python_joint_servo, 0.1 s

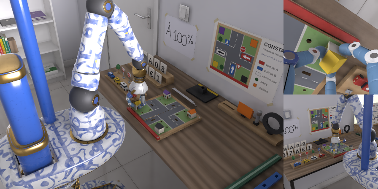R joints -34 20 -20 135 22 28 -95, 358 99 47, -3 5 -100, -1 100 5, 27, tips 0 -17 145, 21 12 146, -21 12 146. Torso joints 486. Base. Camera -178 -778 827, 44 69 -57, 84 -54 0
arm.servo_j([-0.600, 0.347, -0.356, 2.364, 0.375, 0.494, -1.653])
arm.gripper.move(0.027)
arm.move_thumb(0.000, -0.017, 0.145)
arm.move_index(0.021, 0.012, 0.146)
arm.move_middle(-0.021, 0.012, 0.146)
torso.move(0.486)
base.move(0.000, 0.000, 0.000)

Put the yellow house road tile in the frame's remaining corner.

arm.servo_j([-0.622, 0.355, -0.357, 2.379, 0.368, 0.456, -1.629])
arm.gripper.move(0.013)
arm.move_thumb(0.000, -0.006, 0.140)
arm.move_index(-0.010, 0.003, 0.129)
arm.move_middle(0.009, 0.002, 0.129)
